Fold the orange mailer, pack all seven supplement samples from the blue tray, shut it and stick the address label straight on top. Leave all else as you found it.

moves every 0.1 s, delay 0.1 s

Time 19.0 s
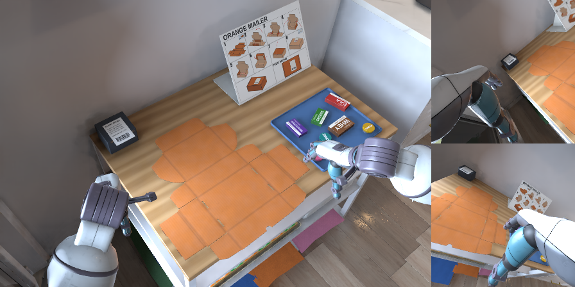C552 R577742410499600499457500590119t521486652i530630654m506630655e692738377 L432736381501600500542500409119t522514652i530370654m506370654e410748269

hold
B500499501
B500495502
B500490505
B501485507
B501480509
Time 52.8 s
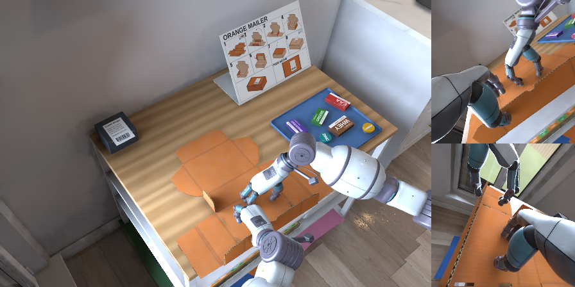C552 R538793417500600499404500471056t521519653i530596655m506595654e664757386 L526779385490598519543521412054t520479653i530404655m506404654e502754244

L504505493t501501500
Ri501500500 L504504493
L503500494499501499500
Rt498503500i501499500 L498478493493505497500
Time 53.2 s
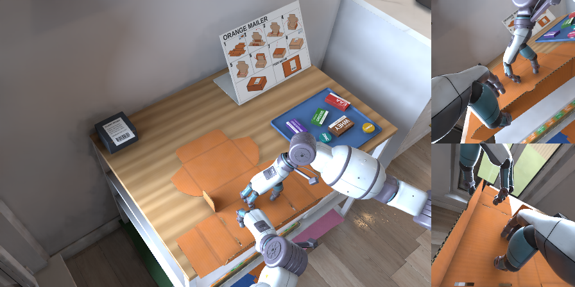C552 R538792417500600499404500471056t521519653i530596655m506595654e664757386 L528780382490598519543521412056t521480653i530404655m506404654e503754242

L490458494488511495500
Rt498504500 L476463502488522496500
L464484509491531498500
L456496513494535499500
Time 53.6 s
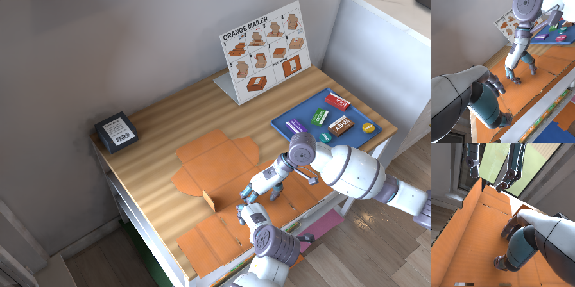C552 R538793417501600500404501471056t521520654i530597654m506595654e663757386 L525769379496600508529509405056t521480653i530404655m506404654e493744245

L454497515495536498500
Ri501498501 L455498519496536498500
Rt499504499 L457500525497535498500
L463506540500534497500
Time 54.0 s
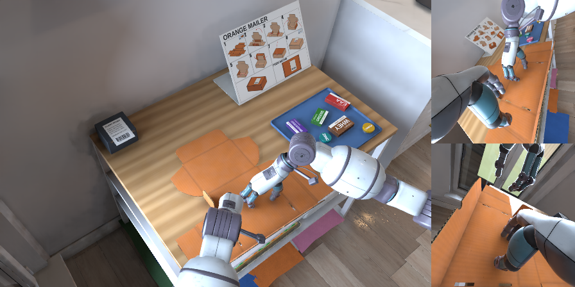C552 R538792417501600500404501471056t521520654i530596655m506595654e663757386 L505767386499600501472501404056t521480653i530404655m506404654e480726252

L469511555502532497500
L475513558502529497500
L478511554502526498500
Rt500501500 L483510544503522499500
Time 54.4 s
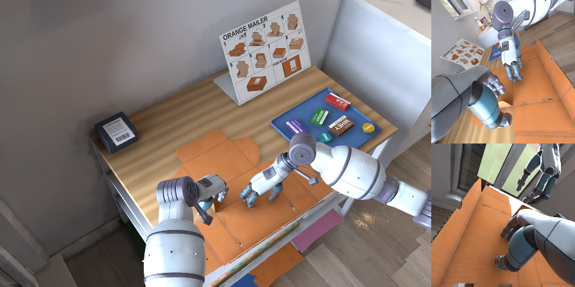C552 R538793417500600499404500471053t521522653i530595655m506595654e664757386 L495770404503600503437504422056t521480653i530404655m506404654e483725273

Ri501499500 L490506526502513500500
Rt500500501 L496503509
Rt500499500
hold
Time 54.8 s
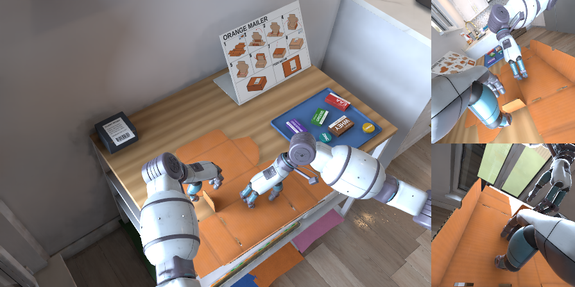C552 R538793417500600499404500471053t521522653i530596655m506595654e664757386 L491772416506600505422507437056t521480653i530404655m506404654e488722292

hold
R503517499t500499500 L501511505497500500500i500501500
R503519499 L502521507494500500500t500496500i500504500m500504500
R503522499t500498501 L504527509493501500500t500495500i500505500m500505500
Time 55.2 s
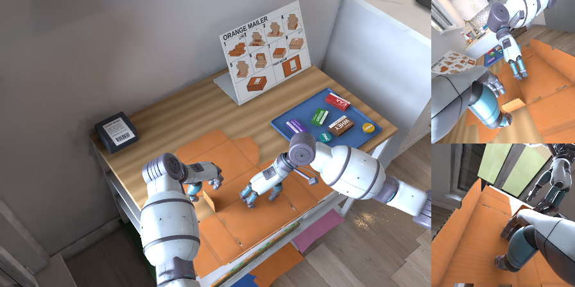C552 R538793417500600500404500471054t521522653i530595654m506595654e663757386 L491774416505600502422506437055t521480653i530405655m506404654e490722295

R503524500t501498501i501500501 L503525510493501501500i500505500
L503516508t500496500i500505500m500505500
L502507506i500505500m500505500
R504525499 L501503504t500497500i500505500m500505500
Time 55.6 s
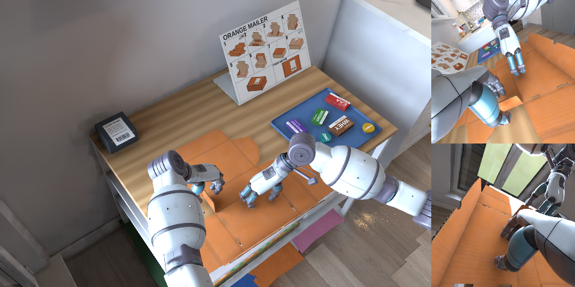C552 R538793417500600499404500471054t521521653i530595654m506595654e663757386 L493782418505600495422500438045t521475653i530410655m506409654e493722301

Rt500498501i500501501 L501502504t500497500i500505500m500505500
L501501504t500496500i500505500m500505500
Rt501497501 Li500505500m500505500
Ri501502501 Lt500496500i500505500m500505500
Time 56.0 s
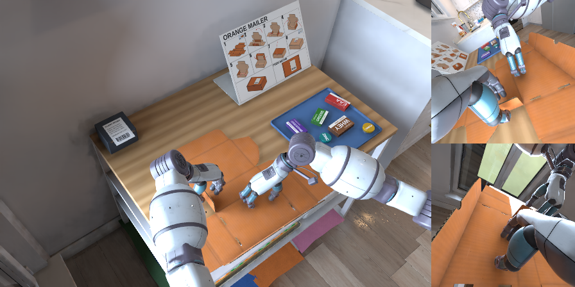C552 R538793417501600499404500471054t521521653i530594655m506595654e663757386 L494782419504600495422500438033t521471653i530418655m506417654e494723301

Lt500496500i500505500m500505500
Lt500496500i500505500m500505500
R504525500i501503501 Lt500496500i500505500m500505500
Rt502496501 L498502503t500496500i500505500m500505500
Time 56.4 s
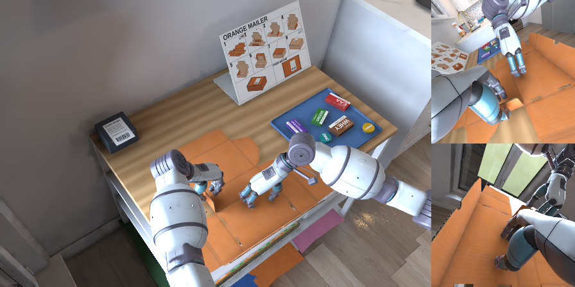C552 R538793417501600499404500471054t521521653i530594655m506595654e663757386 L494782419504600495422500438024t521467653i529423655m506422654e494723301

Lt500496500i500506500m500505500
L498502503t500496500i500506500m500505500
Ri500503501 Lt500495500i500506500m500505500
Lt500495500i500506500m500505500
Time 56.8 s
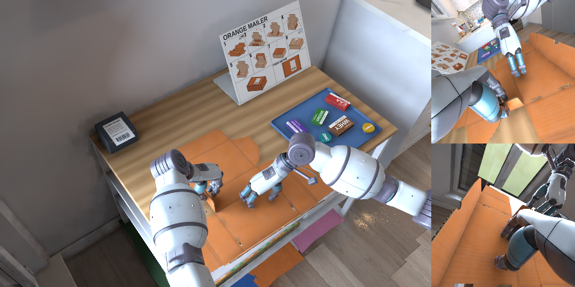C552 R538793417501600500404501471053t521521653i530595655m506595654e663757387 L494782419504600495422500438012t522462653i529431655m506429654e494722302

Rt502495500i500504500 Lt500495500m500505500
Lt500495500
Ri500504501 Lt499495500
Lt500495499i500505499m500502499
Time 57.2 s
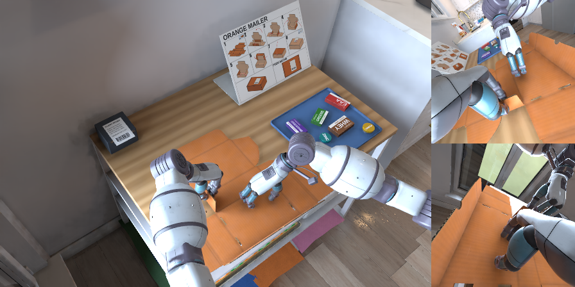C552 R538793417501600500405501470054t521521653i530595654m506595654e663757387 L494782419504600495422500438002t522457653i529435655m506434655e494722302

Rt502495501i500504502m500501501 Lt501488495i500510496m500505497
Ri501505501 Lt502480492i499515493m500508496
Rt502494501 Lt502478492i499515493m500508496
Lt502478492
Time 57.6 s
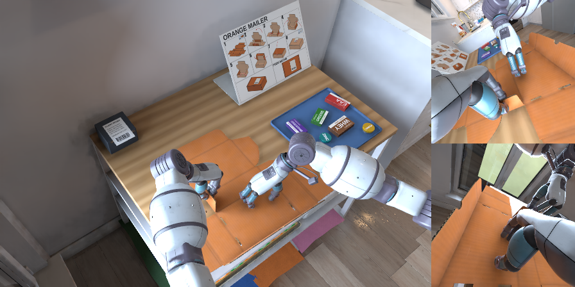C552 R538793417500600499405500470054t521521653i530595655m506595655e663757386 L494782419504600495422500438000t522455653i529438654m506435654e494723302

Rt502494501
Ri500505501
Rt502493501i500506501m500501500
L500501501
L504497496500498500500
Rt503493501 L509494490501496501500
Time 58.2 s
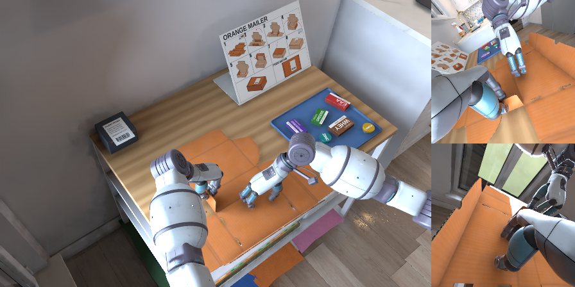C552 R538793417501600500405500470054t521521653i530595654m506596654e663757387 L494782419504600495422500437000t521455653i529438654m505435654e493723300

L512493486501495501500e488505471
L514495485500495501500e489505472
Rt502492501i500507501 L515498485500496500500e491506474
L515501485500496500500
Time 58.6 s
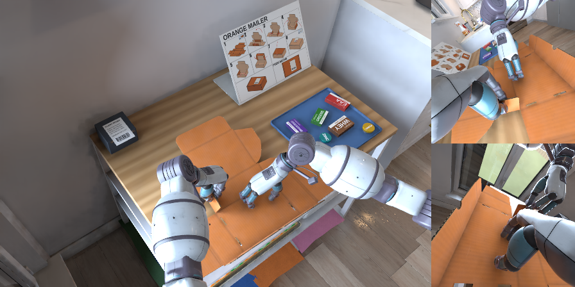C552 R538793417501600499405500470054t521521653i530595654m506596654e663757387 L498779414502600497426500433000t519455652i529438654m505435654e489724291

Ri500507502 L514505484500495500500t508478492
L515508484500495500500
L515511484500496500500
Ri500508501 L514515485500496499500
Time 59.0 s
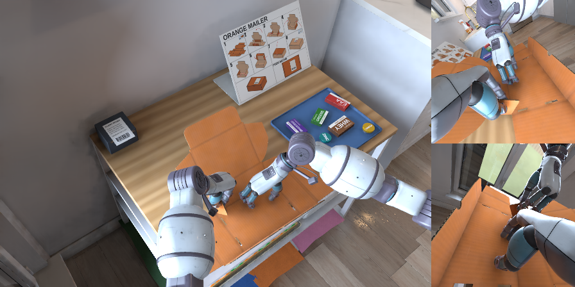C552 R538793417500600499405500470054t521521653i530594655m506596654e663757387 L504778408500600499430500428000t517454652i529438654m505435654e487727281

Ri500509501 L513518488500495499500
Rt503491501 L511520489500496500500
L507522494
L504523497499499499500t508479493i500516493
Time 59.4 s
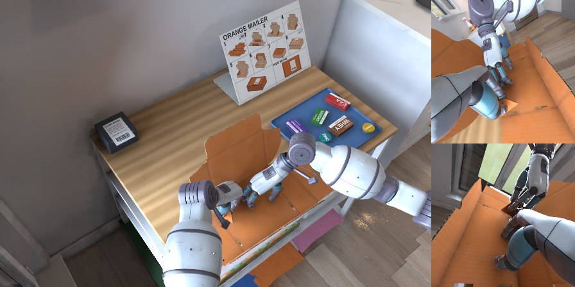C552 R538792417500600499405500470054t521521653i530595655m506596654e663757386 L509782402499600501435500424000t519454652i529437654m505436653e486731272

Ri500509500 L500523500
Rt503490501 L498524501
Ri500509500 L497526502t501479492
Rt503489501i501509501 L497531502
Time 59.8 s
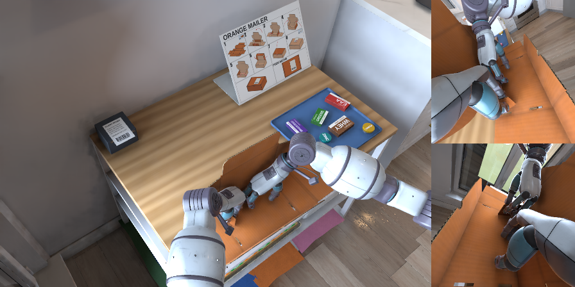C552 R538793416500600500405500470054t521522653i529596655m506596654e663757387 L511787401500600502436501424000t524455653i530437654m505437653e488733271

Rt504488501 L498531501
Rm500499500 L498528501
L498522501
Rt504487501
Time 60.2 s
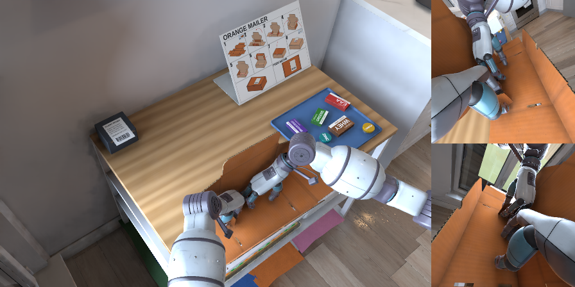C552 R538793416501600500405501470054t521522653i530596654m506596654e663757387 L511792401500600501436501424000t523455652i530438654m505438653e489735271

hold
hold
R503518500500500499500t504486501i501510501m500502500 L498520500
R505512500
R505505500500500500500i502510501 L499520500496501502500e500499504
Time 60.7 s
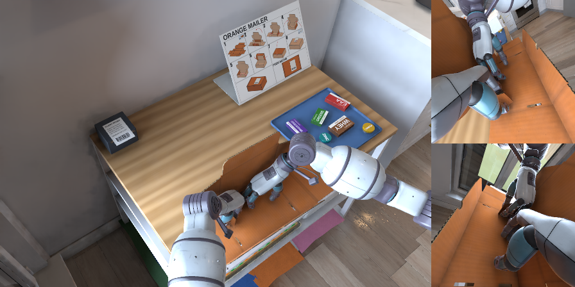C552 R538792416501600500404501470057t522519654i529597655m506596654e663757387 L511792401500600501436501423000t523455652i530438654m505438653e489735271

R503498500499500501500t500496499i502504500 L500520501494501504500
R501491500499500501500t498514498i501492499m500498499 L500519501493500506500
R504485503499499502500t498525497i499483498m500495499 L500519501493500506500
R518483507496495509500t499529496i499481498m500492499 L500519501493500506500
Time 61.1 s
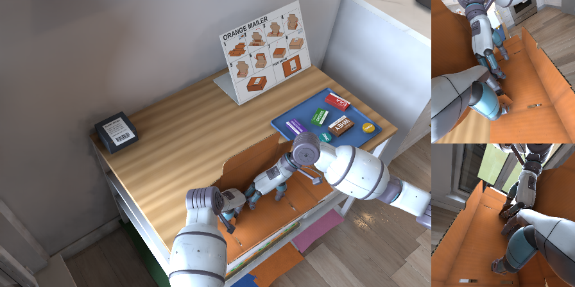C552 R540790416499600499404499471067t524512654i531602655m506597654e666758387 L511792401496600496436494424000t523456653i530438654m506439652e488733274

R533482512493492516500t498496500i500502500m500502501e537504492 L500519501492500506500
R543482516491490520500t499490502i500507501m500503501e542506489 L500519501492501506500
R540483516491490520500t499486502i500510501m500506501 L500518500493501506500
R525492511494493513500 L499518500493500506500
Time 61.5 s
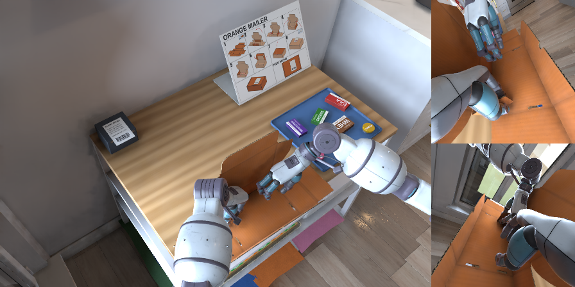C552 R553780420476597490412474461053t521522653i530595654m506595654e682759384 L512792402488598486436481425000t523458653i530440653m506440652e489730282

R508499505 L499518500492500506500
L499518500492500506500
Rt500499500 L499517500492501506500
hold
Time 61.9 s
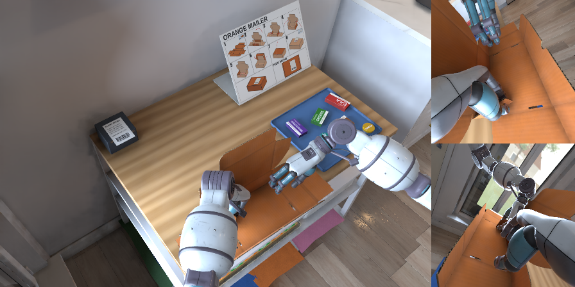C552 R557777421469594485416466458058t521519653i530597655m506597655e684759383 L512792402482596479438472426000t523459653i530440653m506440652e489729286

hold
L498517498497500502500
hold
hold
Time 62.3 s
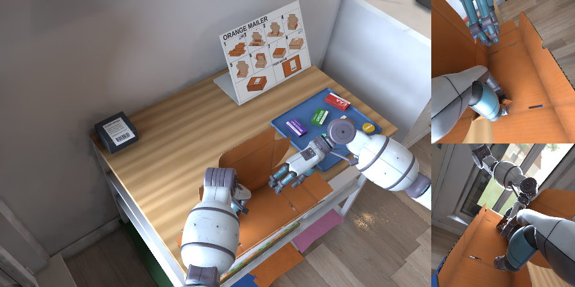C552 R557777421469594485416466458058t521519653i530597655m506597655e684759383 L512792403480595477439469427000t523459653i530440653m506441652e490728288

hold
R498505502
R498507502
R498507502
R498505502
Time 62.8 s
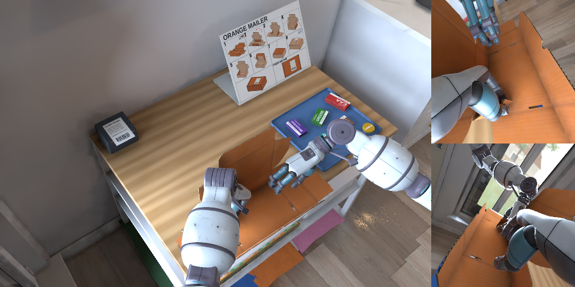C552 R557778421469594485416466458058t521519653i530597655m506597655e683759383 L512792403480595477439469427000t523459653i530440653m506441652e490728288

hold
hold
hold
R512505518498500506500t500503500i500497500m500497500
R526506534497501512500t500507500i500494500m500494500
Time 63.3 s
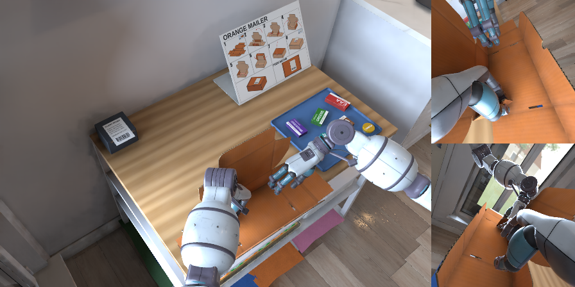C552 R557779421469594485416466458058t521519653i530597655m506597655e683759383 L512792403480595477439469427000t523459653i530440653m506441652e490728288

R534508543496501515500t500510500i500491500m500490500
R533507543497501516500t500511500i500489500m500489500
R532508542497501516500t500510500i500489500m500489500
R530508542497501515500t500504499i500496499m500498499
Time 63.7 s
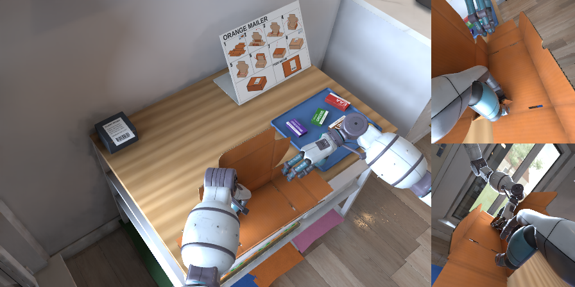C552 R569780436451585481424448461039t521528653i530588655m506588655e688760381 L512792403480595477439469427000t523459653i530440653m506441651e490728288

R520510542497501512500t500499500i500499500m500499500
R506511543496500510500t500501500i500498500m500498500
R489513544496499507500t500501500i500499500m500499500
R477514540496498504500t501512497i500493498m500496498
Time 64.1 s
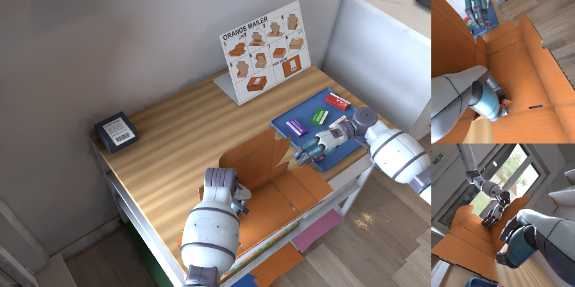C552 R577783455434571477437431465030t521532653i530582655m506582654e678757387 L512792403480595477439469427000t523459653i530440653m506441651e490728288

R469512520497499501500t500502500i500499500m500499500
R467511498t500504499i500498500m500499500
R470511483t501509498i500494499m500497500
R479508479501501500500t500498500i500501500m500501500
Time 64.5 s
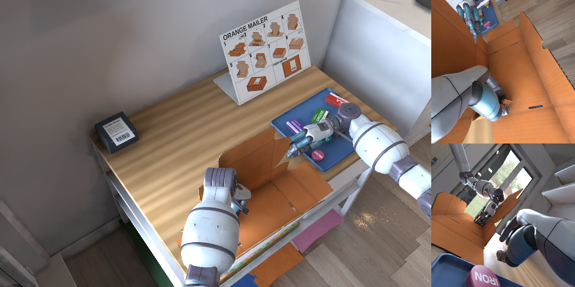C552 R566786461432568473440427467022t522537652i530579654m506581654e667753391 L512792403480595477439470427000t523459653i530440653m506441651e490728287

R498506475502502501500t500504500i500498500m500498500
R514503472503503501500t499493502i500505501m500502501e537524470
R517501466505505500500i500503501
R507499461506505499500i500504501
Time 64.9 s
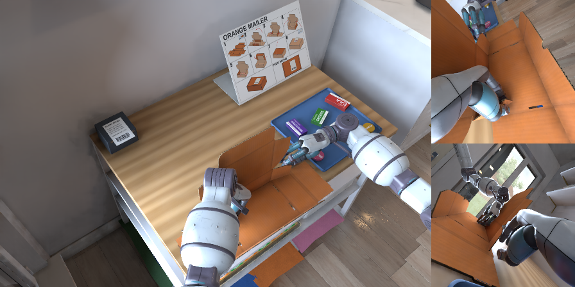C552 R566788448431570479438429466020t522539652i530579654m506580654e678763378 L512792403480595477439470427000t523459653i530440653m506441651e490728288

R493498460507504497500
R483498464508503493500
R478498472509501489500i500502500
R479497480509500486500
